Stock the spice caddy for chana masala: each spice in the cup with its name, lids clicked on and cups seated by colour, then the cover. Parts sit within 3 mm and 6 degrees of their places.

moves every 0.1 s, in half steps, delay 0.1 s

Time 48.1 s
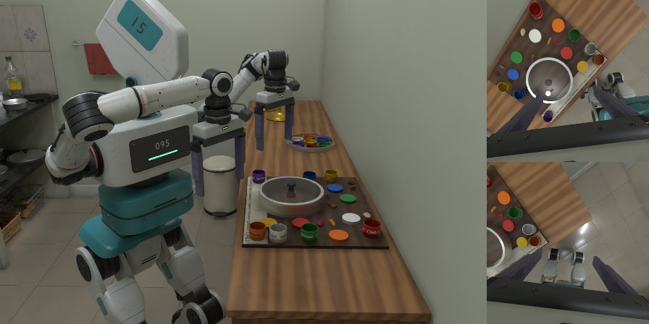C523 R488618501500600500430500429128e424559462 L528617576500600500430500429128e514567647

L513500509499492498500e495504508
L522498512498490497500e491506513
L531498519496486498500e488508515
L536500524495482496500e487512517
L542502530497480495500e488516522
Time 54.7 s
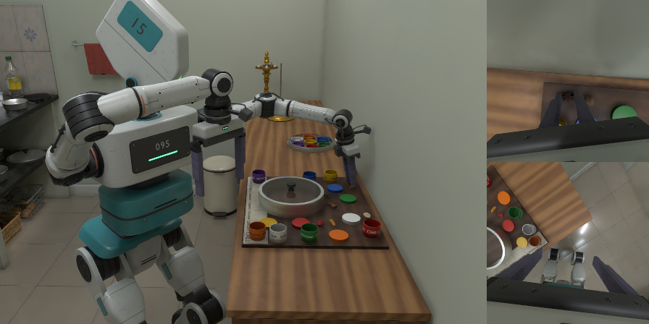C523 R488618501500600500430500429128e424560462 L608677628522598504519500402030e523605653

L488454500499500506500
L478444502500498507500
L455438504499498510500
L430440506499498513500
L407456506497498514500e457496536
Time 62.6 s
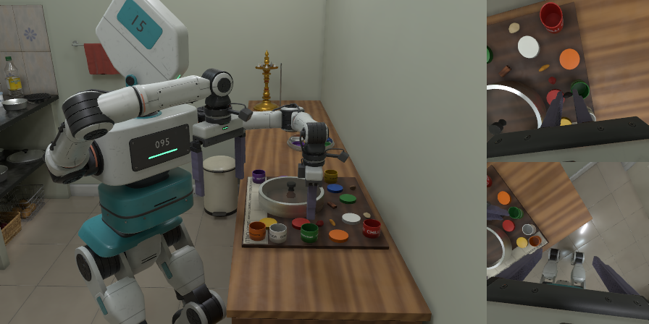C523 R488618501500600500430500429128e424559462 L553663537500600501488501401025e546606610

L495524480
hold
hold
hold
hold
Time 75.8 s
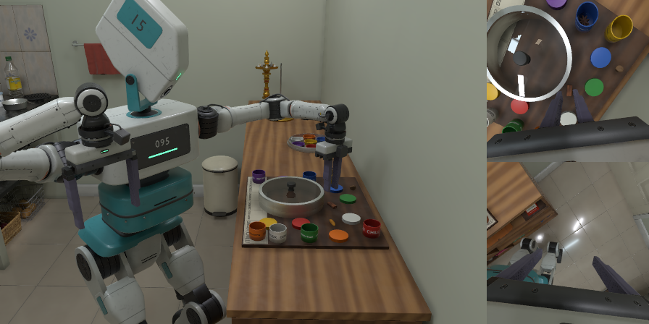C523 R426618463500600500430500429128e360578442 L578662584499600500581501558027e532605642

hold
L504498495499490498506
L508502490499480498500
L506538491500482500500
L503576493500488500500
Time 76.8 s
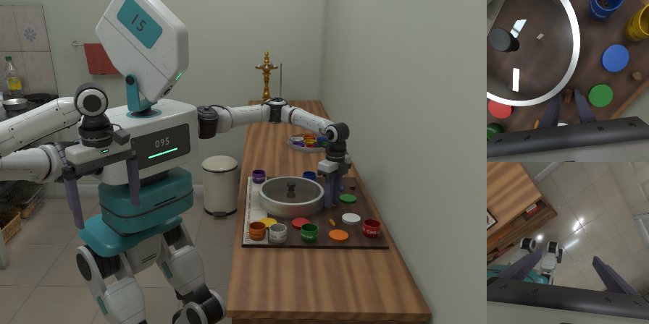C523 R426618463500600500430500429128e360578442 L579678582500600500573500568033e533607641

L500500500500500500481
hold
hold
hold
hold
L500500500500500500496
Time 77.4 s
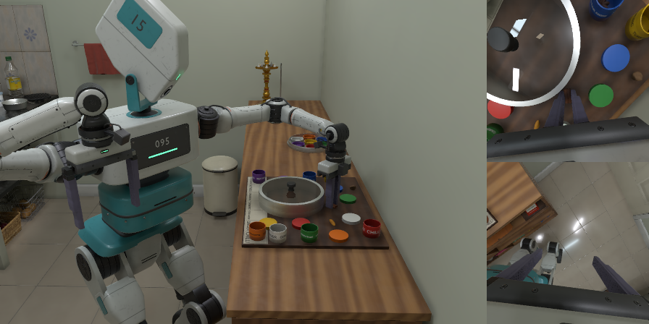C523 R426618463500600500430500429128e360578442 L579678582500600500573500568016e533607641

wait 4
L500472500
L500440500
L495412496500502500500
L486404490500506500500
L462418474500512500500
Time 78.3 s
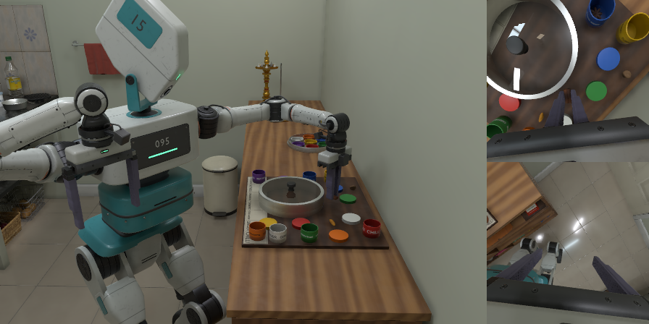C523 R426618463500600500430500429128e360578442 L579666582500600500573500568016e533606641

L435442456501516502500
Re501500502 L417470443501518502500e509490485
L412492439501518502500
L409500437501516502500
L409502437499516503500
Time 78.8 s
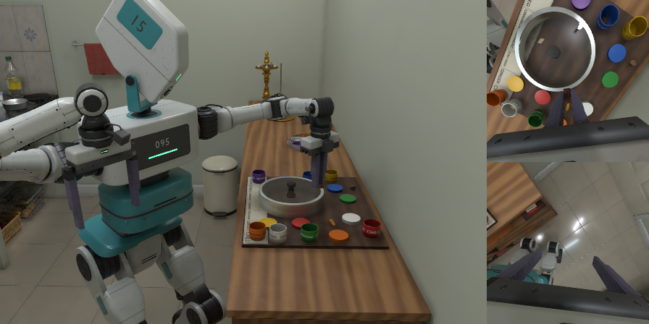C523 R426618463500600500430500429128e360578442 L562653570501600500582499557016e535604638

L409502437498518501500
L409502437498518501500
L409500437499516503500
L409500437499516503500
L409500437498518501500e524492421
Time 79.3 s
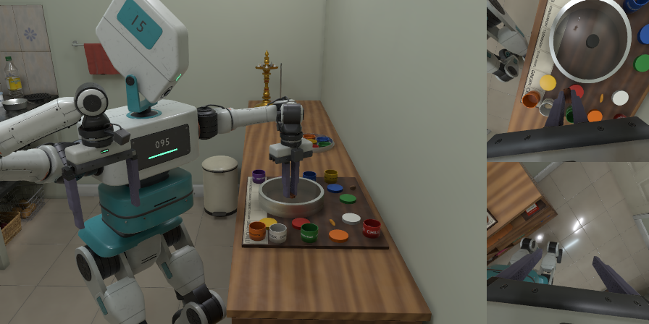C523 R426618463500600500430500429128e360578442 L534653551500600500591500542016e543604621

L411504437498518501500
L416520441499518503500
L429540450501516502500
L458556470500514500500
L485558488498510501500
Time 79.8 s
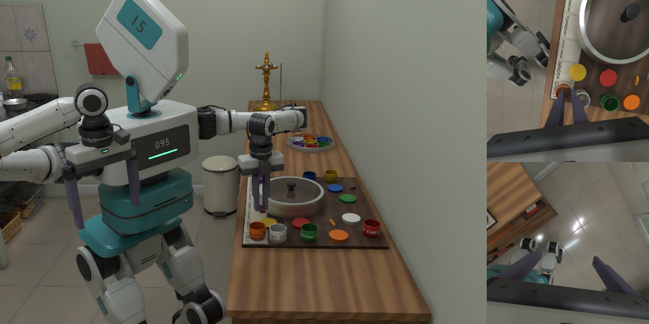C523 R426618463500600500430500429128e360578442 L513659536501600501596499526016e547606601

L499538498498506501500
L501514502
hold
hold
L503506493
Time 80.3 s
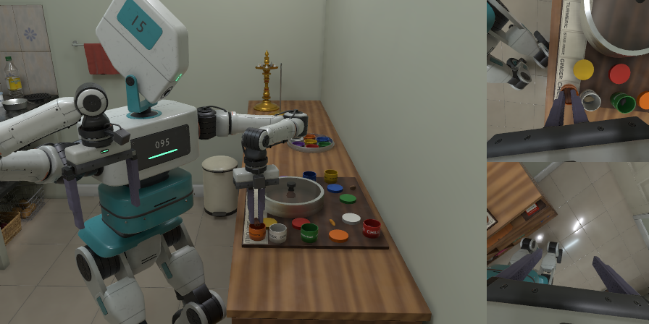C523 R426618463500600500430500429128e360578442 L512666536500600500597500523016e547609601

L505512485500500500510
L503510489500500500508
hold
hold
hold
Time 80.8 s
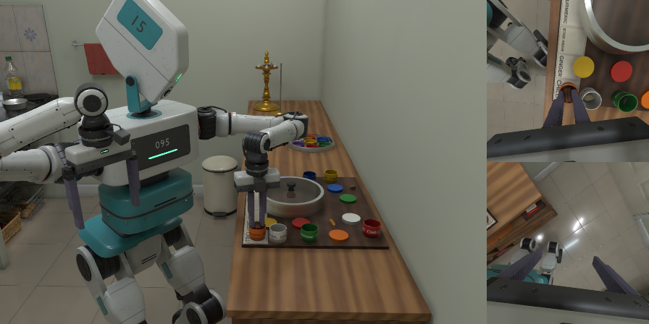C523 R426618463500600500430500429128e360578442 L512668534500600500597500523026e547610600

hold
hold
hold
L506486501
L514474503500500500503
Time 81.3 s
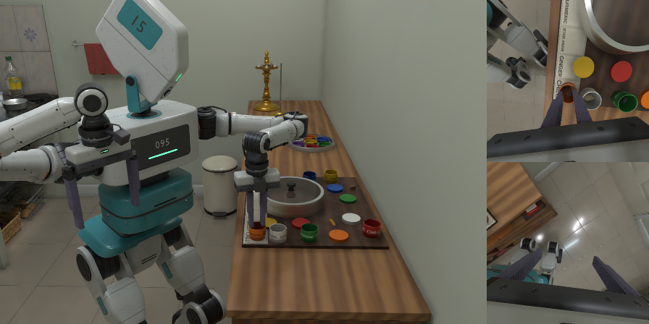C523 R426618463500600500430500429128e360578442 L512667534500600500597500523024e547609600

L534474509
L555480520
L576488528
L593496532
L604500534
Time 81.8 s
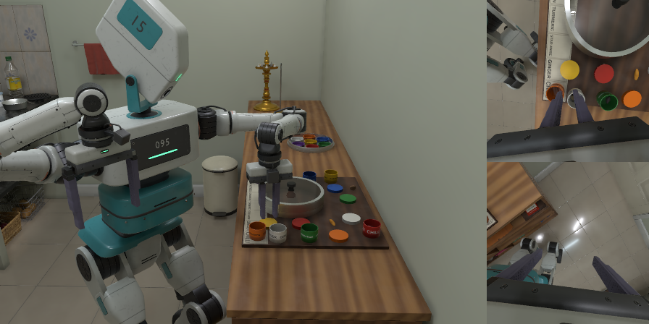C523 R426618463500600500430500429128e360578442 L527662539500600500597500523027e546607612

L608500537e488490552
L608500537
L608500537
L606502538
L603500537
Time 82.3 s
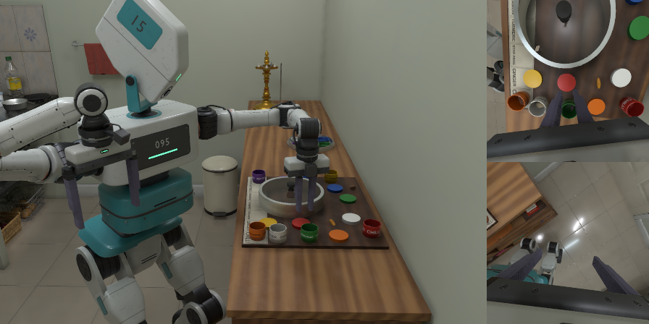C523 R426618463500600500430500429128e360578442 L556662549499600500597501523027e543606622

L589500529499500498500
L569500523
L538500512
L514500503
hold
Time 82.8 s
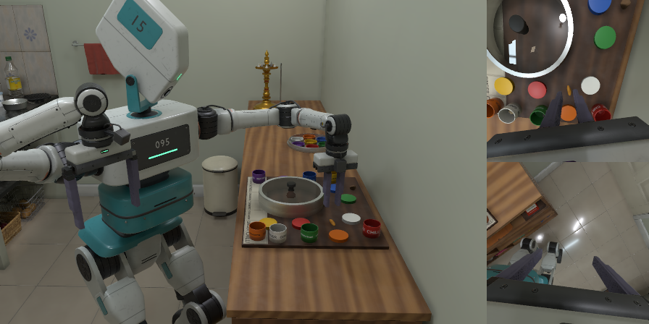C523 R426618463500600500430500429128e360578442 L574662555499600499597501523027e543606622

hold
hold
hold
L499532491
L500564481
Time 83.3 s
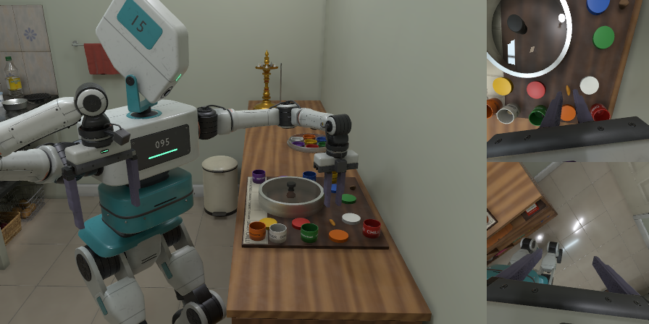C523 R426618463500600500430500429128e360578442 L574664554500600500597500523027e543607622

L500576486
L501564494
L500538500
hold
hold
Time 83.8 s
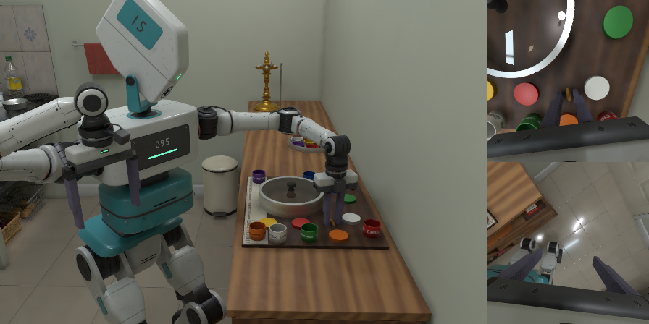C523 R426618463500600500430500429128e360578442 L574678552500600500597500523027e543611621

L500498500500500500482
hold
L500500500
hold
hold
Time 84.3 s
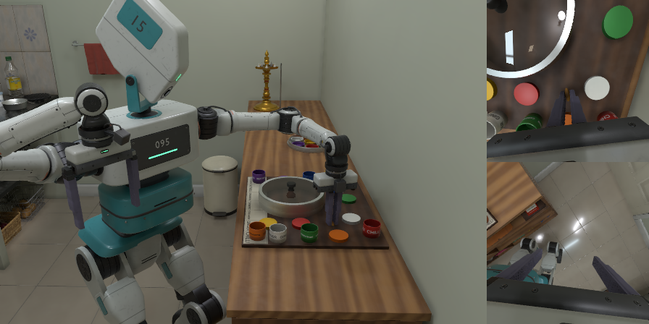C523 R426618463500600500430500429128e360578442 L574678552500600500597500523012e543611621

hold
L502474511500510500497
L504450526500522500500
L509446553500532500500
L514458576500536500500
L517474591500538500500
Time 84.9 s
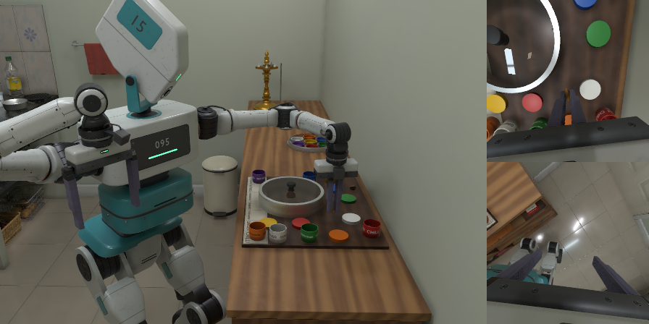C523 R426618463500600500430500429128e360578442 L576668563500600499600500502012e540608629

L517486595500538500500
L515494596501538502500
L516500598503540501500
L518502597502540499500
L518500597500538500500
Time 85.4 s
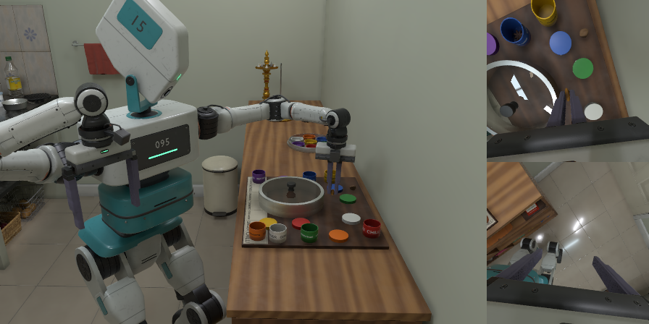C523 R426618463500600500430500429128e360578442 L581666589500600500594500466012e530605645

L518498597500538500500
L518500597502540499500
L518500597502540499500
L518500597501538502500
L518500597501538502500
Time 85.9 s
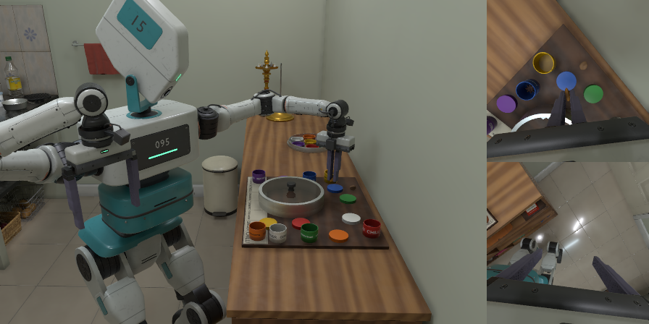C523 R426618463500600500430500429128e360578442 L585666613500600499578499437012e523603653

L517502595502538499500e479498520
L513500586502534499500e482502516
L513500570502528499500
L508500540502518499500
hold
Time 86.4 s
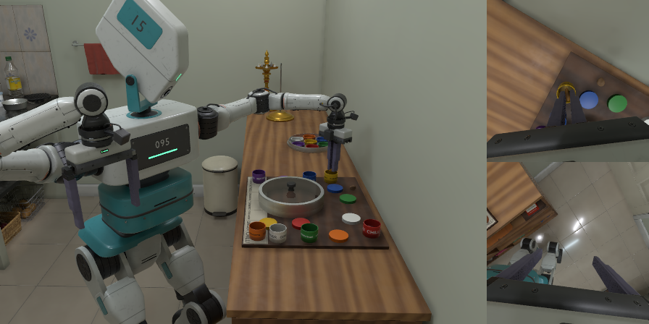C523 R426618463500600500430500429128e360578442 L589666635500600500555500417012e518603658

hold
L500500500
L499502498
L492508495
L489512493500500500508
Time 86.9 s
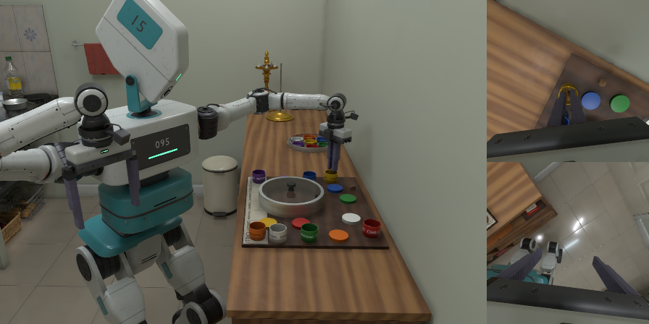C523 R426618463500600500430500429128e360578442 L589667635500600500555500416012e517602658

L492508495
hold
L499500498
hold
hold
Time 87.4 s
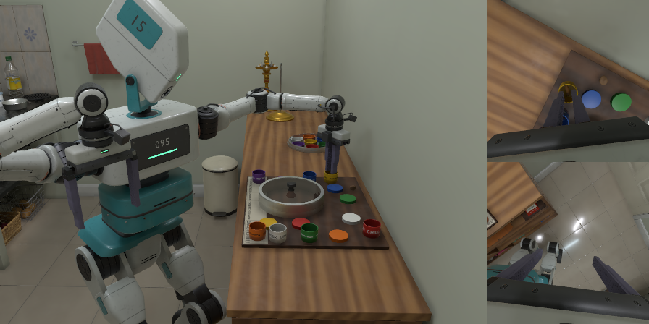C523 R426618463500600500430500429128e360578442 L588668634500600500555500416020e516602659

hold
L503490498500506500515
L507480493500512500500
L519476481501518497500
L532478468502524496500
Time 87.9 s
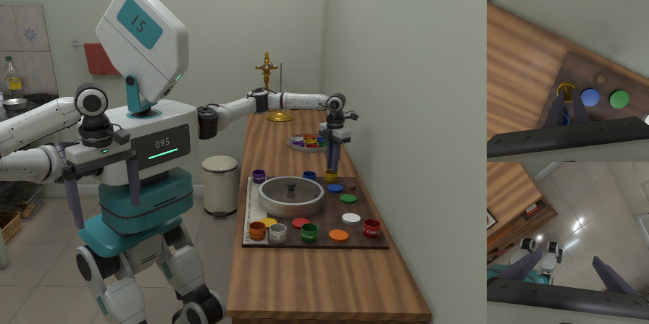C523 R426618463500600500430500429128e360578442 L590664633501600500548500412032e518603657

L541486460504530495500
L545492455503534493500
L547498454502536492500
L547500454502534492500
L545500455501530494500
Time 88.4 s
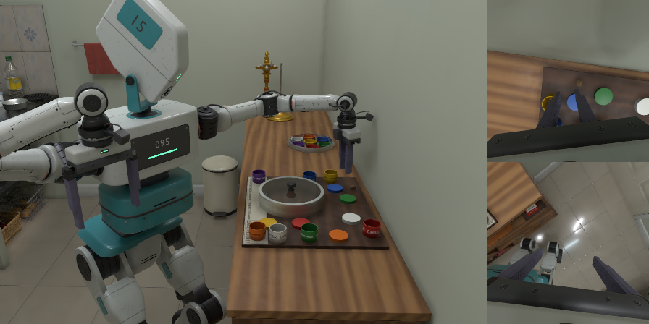C523 R426618463500600500430500429128e360578442 L601662621507600501519500402035e528604648

L539498461501528494500
L524498478
L507500493499506498500
hold
hold
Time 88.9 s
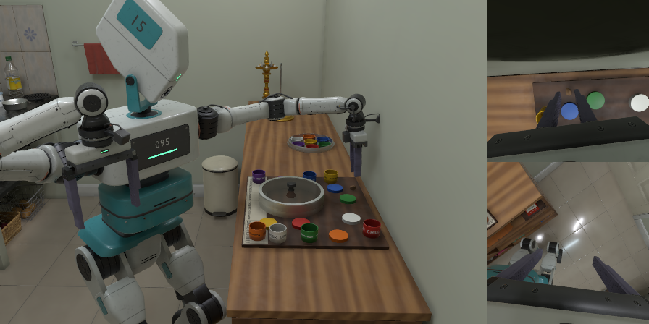C523 R426618463500600500430500429128e360578442 L607662615509600500505500400035e532605643

hold
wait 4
L493534500501500502500
L489566497500500504500
L492576498
L497564499
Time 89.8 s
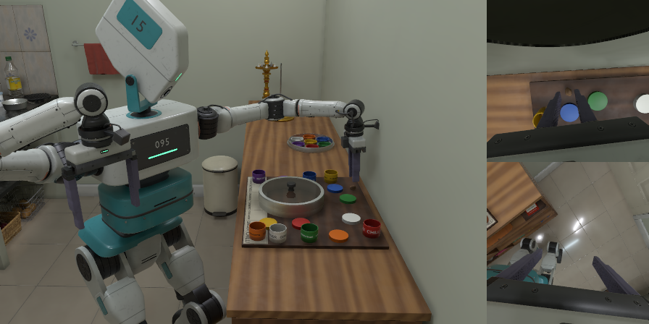C523 R426618463500600500430500429128e360578442 L605671615507600501505500400035e531606644

L498536501
L500512500
hold
L501498502500500500482
hold
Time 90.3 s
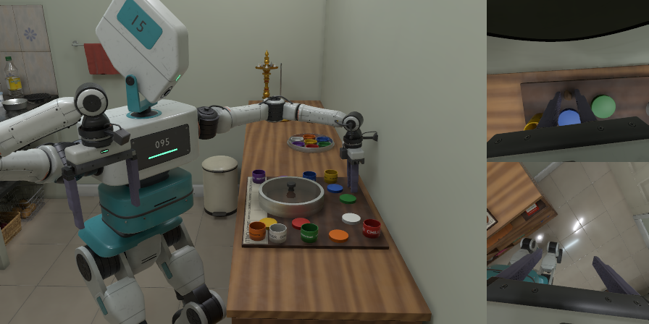C523 R426618463500600500430500429128e360578442 L605678615507600500505500400035e531607644

hold
hold
hold
hold
L498472497500500500496
L490440492
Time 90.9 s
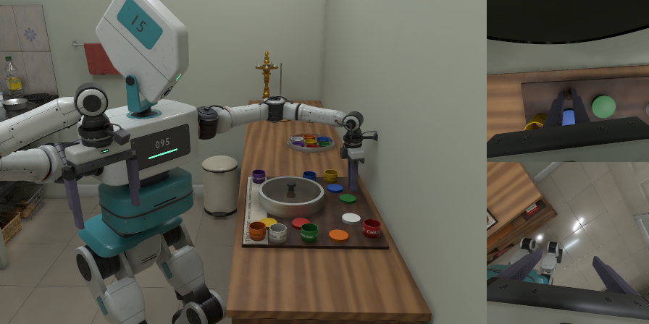C523 R426618463500600500430500429128e360578442 L605677615507600500505500400019e531607644

L468424480
L448426466
L442448461
L446476463
L466494476
